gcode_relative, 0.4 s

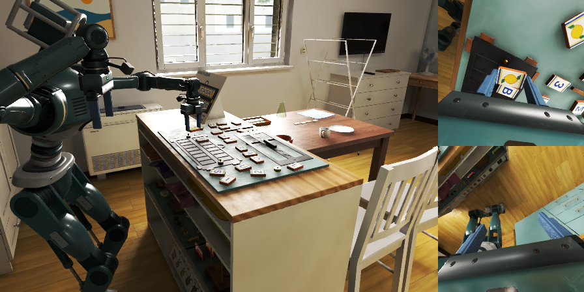R 301 -361 297, 0 0 -100, 0 -100 0, 110. L 537 253 71, -1 0 -100, 81 58 -1, 55. Base. Camera 555 -1197 522, 7 93 -36, 100 -8 0

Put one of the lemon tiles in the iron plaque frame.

T2 G91 G1 X48.3 Y-73.3 Z-7.2 A0.0 B-0.1 C-11.1 S49.3
